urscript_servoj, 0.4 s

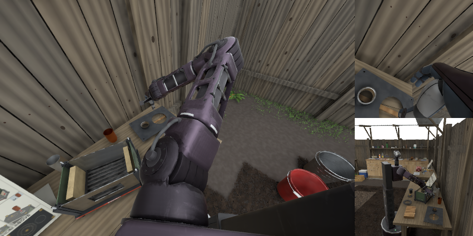R joints 52 123 -86 117 34 -38 92, 251 -591 945, 9 -15 -99, 58 -80 17, 53, tips 13 7 104, 20 72 105, 5 72 105, -8 34 55, -18 33 50. Torso joints 651. Base. Head -85 46. Camera 56 -85 1373, 6 -69 -72, -100 -9 0
servoj([0.9050, 2.1417, -1.5052, 2.0386, 0.5900, -0.6581, 1.6072])
rq_move(89)
set_thumb([0.013, 0.007, 0.104])
set_index([0.020, 0.072, 0.105])
set_middle([0.005, 0.072, 0.105])
set_ring([-0.008, 0.034, 0.055])
set_little([-0.018, 0.033, 0.050])
set_torso([0.651])
set_base([0.000, 0.000, 0.0000])
set_head([-1.4841, 0.8009])

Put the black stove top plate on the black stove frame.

servoj([0.9081, 2.1016, -1.5097, 2.0184, 0.5969, -0.7129, 1.6393])
set_ring([-0.009, 0.033, 0.055])
set_little([-0.018, 0.033, 0.049])
